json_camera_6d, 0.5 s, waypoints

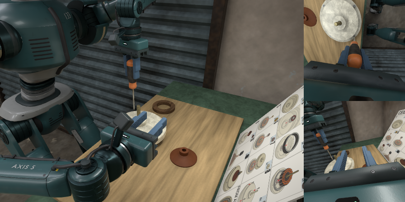R 1 46 522, 50 -42 75, 86 25 -44, 44. L -66 -93 743, 0 87 50, -74 -33 58, 29. Base. Camera 1318, 0 -87 -49
{"right": {"position": [0.001, 0.046, 0.522], "rotation": [0.002, -0.873, -0.488, 0.864, 0.248, -0.439], "gripper": 0.044}, "left": {"position": [-0.066, -0.093, 0.743], "rotation": [-0.670, 0.367, -0.645, -0.742, -0.334, 0.581], "gripper": 0.029}, "base": [0.000, 0.000, 0.000]}

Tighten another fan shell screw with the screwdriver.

{"right": {"position": [0.002, 0.046, 0.522], "rotation": [0.003, -0.873, -0.488, 0.864, 0.248, -0.438], "gripper": 0.044}, "left": {"position": [-0.065, -0.090, 0.744], "rotation": [-0.954, 0.152, -0.259, -0.301, -0.467, 0.832], "gripper": 0.000}, "base": [0.000, 0.000, 0.000]}
